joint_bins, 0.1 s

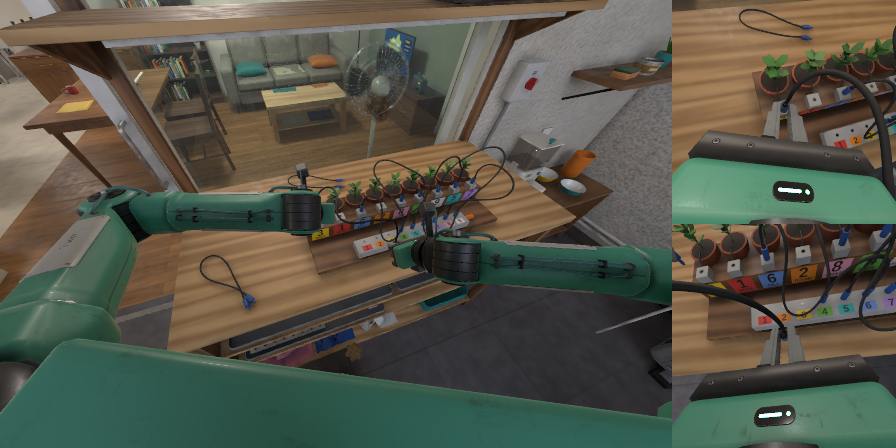R joints 75 50 -96 137 29 -67 72, 495 -109 117, 62 32 -71, 46 -89 0, 11. L joints 71 37 -83 128 32 -97 87, 554 112 154, 69 4 -73, 5 -100 -1, 11. Torso joints 696. Base. Head 6 49. Camera 132 7 604, 65 8 -76, 11 -99 0

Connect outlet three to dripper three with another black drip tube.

128 127 128 118 129 135 125 0 126 128 127 125 127 131 128 1 128 128 128 128 128 128
